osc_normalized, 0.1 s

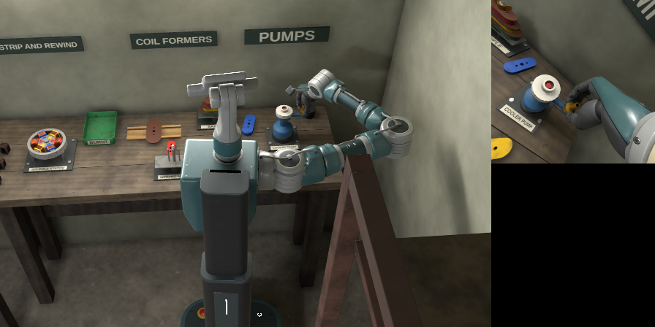R 542 -249 136, -1 0 -100, 97 25 -1, 15, tips 12 32 124, 26 61 125, 6 62 125, -10 42 56, -22 42 51. Base. Camera -1061 -72 1545, 69 1 -73, 3 -100 1

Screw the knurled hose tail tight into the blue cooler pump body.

[0.000, 0.002, 0.001, -0.009, 0.000, -0.286, 1.00, 0.000, 0.000, 0.000, 0.000, 0.000, 0.000, 0.000, 0.000, 0.000, 0.003, 0.011, -0.005, 0.000, 0.000, 0.000, 0.000, 0.000, 0.000]
